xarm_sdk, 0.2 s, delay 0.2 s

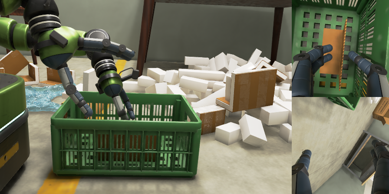R 479 -31 301, 82 0 -57, 49 50 71, 126, tips 0 -75 146, 12 74 147, -12 75 147. L 516 173 145, 43 2 -90, 4 -100 -1, 34, tips 0 26 146, 12 -25 146, -12 -25 146. Camera 544 -577 419, 3 96 -26, 100 -2 5
right.set_servo_cartesian([478.9, -30.9, 301.0, 128.6, 24.5, 108.1])
right.set_gripper_position(850)
right.move_thumb(0.0, -75.0, 145.5)
right.move_index(11.5, 74.3, 146.5)
right.move_middle(-11.5, 74.5, 146.5)
left.set_servo_cartesian([516.4, 173.4, 145.0, -179.7, -25.2, 2.2])
left.set_gripper_position(229)
left.move_thumb(0.0, 26.2, 145.5)
left.move_index(11.5, -25.0, 146.3)
left.move_middle(-11.5, -24.9, 146.4)

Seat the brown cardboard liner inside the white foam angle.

right.set_servo_cartesian([478.9, -31.0, 300.9, 128.7, 24.5, 108.1])
right.move_thumb(0.0, -74.2, 145.7)
right.move_index(11.5, 74.2, 146.6)
right.move_middle(-11.5, 74.4, 146.6)
left.set_servo_cartesian([514.7, 167.2, 113.8, -179.7, -25.2, 1.7])
left.set_gripper_position(135)
left.move_thumb(0.0, 18.0, 145.5)
left.move_index(11.5, -18.7, 146.3)
left.move_middle(-11.5, -19.0, 146.4)
